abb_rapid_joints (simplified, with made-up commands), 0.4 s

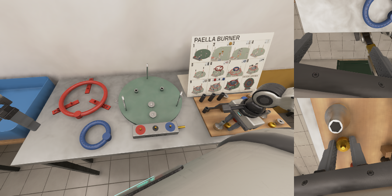R joints 82 117 -118 127 70 -59 -66, 172 -449 873, 0 1 -100, 99 -17 0, 25. L joints 74 62 -60 121 91 -107 28, 367 254 1066, 0 0 -100, -50 -87 0, 110. Torso joints 472. Base. Head -22 52. Camera 110 -28 1339, 58 -23 -78, -37 -93 0
T_ROB_R: MoveAbsJ [81.5,117.0,-118.4,127.3,69.9,-59.3,-65.5], v10, fine, tool0;
T_ROB_R: g_MoveTo 25.0;
T_ROB_L: MoveAbsJ [73.6,61.9,-60.4,121.4,91.1,-106.7,27.6], v10, fine, tool0;
T_ROB_L: g_MoveTo 110.0;
Set_torso [471.9];
Set_base [0.0,0.0,0.0];
Set_head [-21.9,51.5];

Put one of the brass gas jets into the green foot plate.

T_ROB_R: MoveAbsJ [81.3,117.9,-116.6,128.3,70.7,-60.7,-65.8], v20, fine, tool0;
T_ROB_R: g_MoveTo 19.1;
T_ROB_L: MoveAbsJ [73.6,62.0,-60.4,121.5,91.1,-106.7,27.6], v10, fine, tool0;
